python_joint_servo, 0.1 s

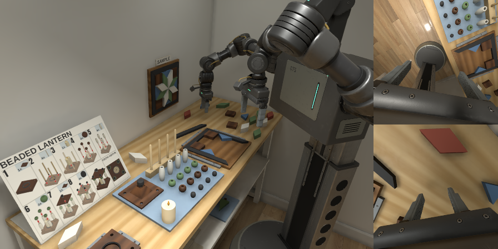R joints 85 100 -113 96 -61 -2 -91, 234 -674 62, 0 1 -100, -5 -100 -1, 55. L joints 124 -3 -91 123 -67 26 -138, 316 -19 334, 0 0 -100, 0 -100 0, 110. Torso joints 785. Base. Camera 838 773 779, -28 -84 -47, -95 31 3
right.servo_j([1.477, 1.741, -1.980, 1.684, -1.072, -0.027, -1.594])
right.gripper.move(0.055)
left.servo_j([2.166, -0.054, -1.596, 2.155, -1.169, 0.453, -2.415])
left.gripper.move(0.110)
torso.move(0.785)
base.move(0.000, 0.000, 0.000)

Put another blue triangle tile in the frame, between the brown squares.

right.servo_j([1.440, 1.735, -1.977, 1.466, -1.046, 0.073, -1.908])
left.servo_j([2.163, -0.055, -1.599, 2.155, -1.169, 0.451, -2.416])
